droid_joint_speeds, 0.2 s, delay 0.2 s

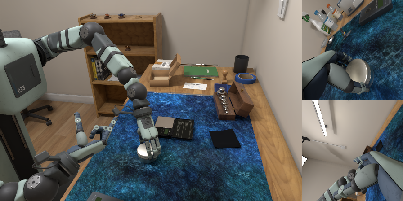R joints 58 70 97 100 -33 -38 31, 509 -203 241, -12 81 58, 91 32 -26, 60, tips 13 -10 103, 13 88 104, 5 36 62, -9 34 55. L joints 111 -9 25 65 -4 -18 -38, 599 -72 31, -1 -1 -100, -60 80 0, 65, tips 14 -1 105, 18 -79 105, 3 -80 105, -11 -75 103. Torso joints 611. Camera 771 -644 562, -22 84 -49, 97 22 -5

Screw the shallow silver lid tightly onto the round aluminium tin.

[0.00, 0.00, 0.00, 0.01, 0.00, 0.00, 0.00, 0.25, 0.000, 0.000, 0.000, 0.000, 0.000, 0.000, 0.000, 0.000, 0.000, 0.000, 0.000, 0.000, -0.21, 0.01, -0.04, -0.44, -0.31, -0.53, -0.34, 0.37, 0.000, 0.000, 0.000, 0.000, 0.000, 0.000, 0.000, 0.000, 0.000, 0.000, 0.000, 0.000, 0.000]
